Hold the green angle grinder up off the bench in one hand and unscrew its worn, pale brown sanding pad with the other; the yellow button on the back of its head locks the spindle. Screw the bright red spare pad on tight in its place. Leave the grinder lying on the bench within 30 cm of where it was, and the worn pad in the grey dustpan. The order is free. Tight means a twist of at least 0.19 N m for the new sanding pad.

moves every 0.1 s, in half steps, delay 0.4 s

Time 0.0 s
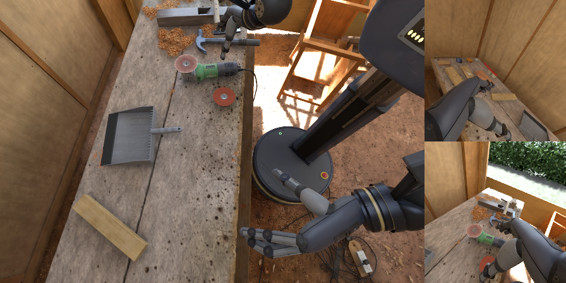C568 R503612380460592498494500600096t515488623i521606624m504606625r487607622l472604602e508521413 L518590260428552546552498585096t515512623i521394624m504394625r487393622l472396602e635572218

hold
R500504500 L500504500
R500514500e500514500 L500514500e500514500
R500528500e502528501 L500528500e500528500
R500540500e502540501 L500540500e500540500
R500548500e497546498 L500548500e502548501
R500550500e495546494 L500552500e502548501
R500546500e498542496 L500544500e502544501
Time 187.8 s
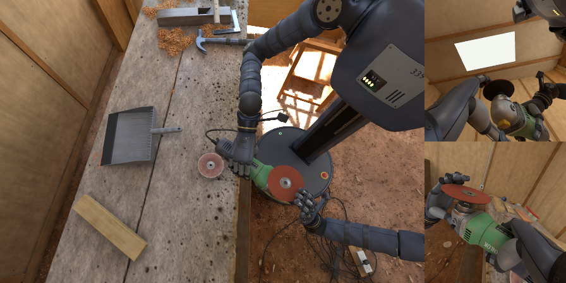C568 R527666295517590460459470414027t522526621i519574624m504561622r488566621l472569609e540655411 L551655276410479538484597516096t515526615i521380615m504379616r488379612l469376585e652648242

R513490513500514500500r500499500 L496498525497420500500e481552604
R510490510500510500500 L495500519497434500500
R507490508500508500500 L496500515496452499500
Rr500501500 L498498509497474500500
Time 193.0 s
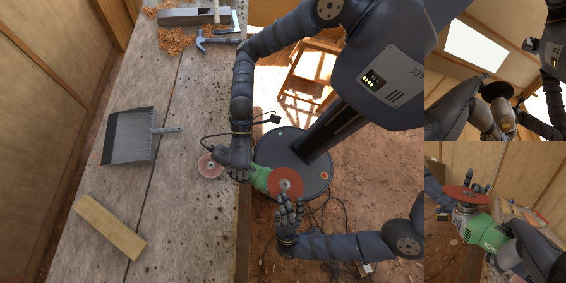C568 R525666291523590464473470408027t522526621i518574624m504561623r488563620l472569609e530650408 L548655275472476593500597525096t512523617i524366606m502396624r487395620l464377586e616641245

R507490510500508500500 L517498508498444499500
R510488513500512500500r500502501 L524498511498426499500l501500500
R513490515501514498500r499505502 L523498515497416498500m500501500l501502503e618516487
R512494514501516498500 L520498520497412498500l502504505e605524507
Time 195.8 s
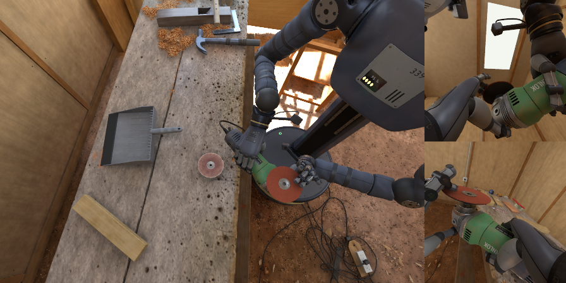C568 R530667298509591459442471424027t522526621i518574624m504561623r487568621l472569609e550660411 L551655282425479438482598489096t517505624i525368608m504402625r487400621l464379589e653667276

Lt495473502m501515498r502516500
Rr500496499 Lt491473502
R503484502r501493498 Lt488472502
R502484501495496496500 L504502498503512500500t486473501m501516499r502517499
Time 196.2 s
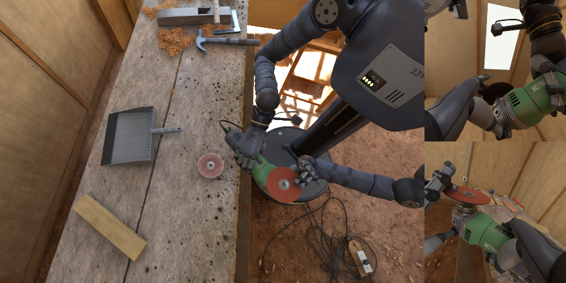C568 R530667299509591460442472423027t522526621i518574624m504561623r488564620l472569609e550660411 L551655282425479438481598489096t518509623i525367608m503407625r486407622l464379589e653667276

R498484499495492496500r500503501 L508504493503532500500t485472500
R495484496494488498500r499506502 L509504484502554501500
R493484492494486498500 L510504477502572501500t490472501r501518500
R492486491497482498500r500499500 L508504473502582501500t494473501e508442388
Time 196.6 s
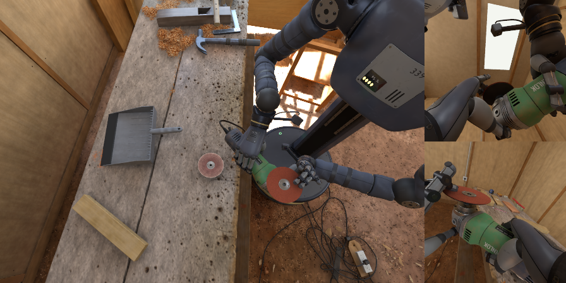C568 R530667298509591460442472423027t522526621i518574624m504561623r488562620l472569609e550660411 L551655282424479438481598490096t515509623i525367608m503407625r486406622l464379589e653666275

R492486491497480498500 L505504474502586501500t498474502e490438394
R492486494495480496500e457474507 L498504473502584501500t503474502e473442414
R495486494495482496500r500502500e461476505 L495504476502582501500t506475503r501518500e457450434
R496484495495482496500e465478503 L495502481502572501500t508475503m501516498e450462454
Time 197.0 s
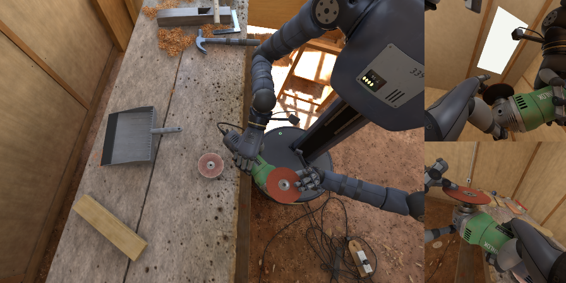C568 R529667297512591460448471420027t522526621i518574624m504561623r487567621l472569609e545658411 L552655280406478476477597500096t508508623i525367608m503406625r486405621l464379589e657658256

R499484494494484498500e470482503 L494502485502558501500t508475503r500518500e449474471
R501482496r500496499l500500499e479486504 L493502492501538498500m500516498
Rr500493498e488490506 L496502499501518498500
Rr500495499 Lt504474503r500517500
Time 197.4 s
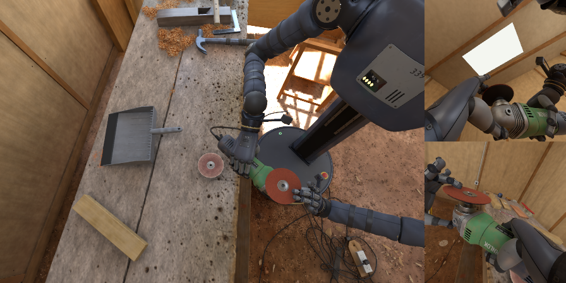C568 R527667295516591462456472415027t522526621i518574624m504561623r488566621l472569609e538654410 L552655277409476533480597514096t511508623i525367608m503406625r487405621l464379589e650647241

Rr500504501l501499500 Lt502474503
R504484501 Lt501474502
R503484500493492500500 L496504502505508496500t500474502
R504484498493490500500r500499500 L494504501505518496500
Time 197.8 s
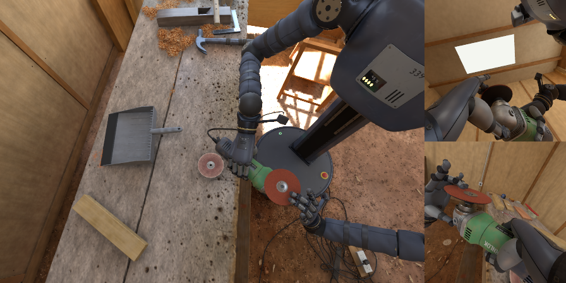C568 R526667294518591463459473413026t523526621i517574624m504561623r488562620l472569609e536653410 L551655275418476552482597517096t514508623i525367608m503407625r486406621l464379589e645645239

R502484497493490500500r500494499 L491502498504528498500t500474502r500517500
R504484495493488500500 L489502494504536498500t501474502
R502482494493486500500r500503501 L486504495504538498500t502474502
R504482495492486501500 L487504497504536498500t503474503r499516500
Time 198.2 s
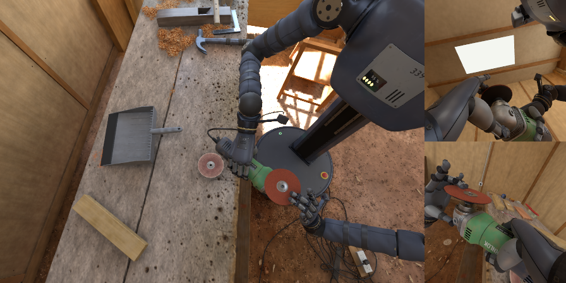C568 R526667294519591463460473413026t523527621i517575624m503561623r488567621l472568609e535653410 L551655275420475555483597518096t513508623i525367608m503406625r486406621l464379589e643645238

R505482496492488501500 L489502501505526496500m499517499r499517500
L494502505504514495500t504475503
Rr500498499 L496502505t504474502
Lt505474502
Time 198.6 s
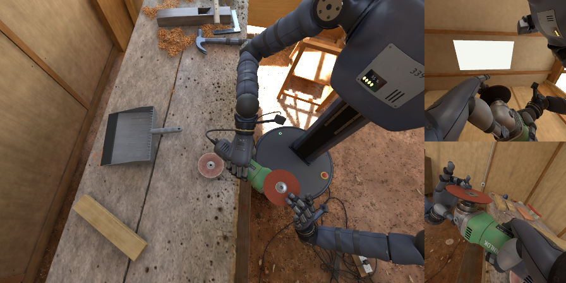C568 R525667293521591464462473411026t523527621i517575624m503561623r488562621l472568609e533652409 L551655274434474570486597522096t512507623i525367608m503406625r486406621l464379589e636643239

hold
Lt502487502m499509500r500508501
Lt499500500m500501500r500501500
Lt499502499i500499499m500499500r500499500l500499498
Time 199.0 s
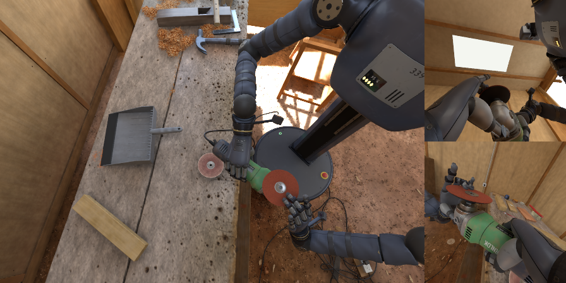C568 R524667293521591464464473411026t523527621i517575624m503561623r488566621l472568609e532651409 L550655274442474577488596524096t513507623i525367608m503406625r486406621l464379589e632643239

Lt499503498i500497497m500498500r500498500l499497497
Lt499502498i500496496m500499500r499499500l499497496
Lt500506497i499499498m500490499r500495500l501497497
L508502496t500517492i498505502m500477491r501481494l504498498
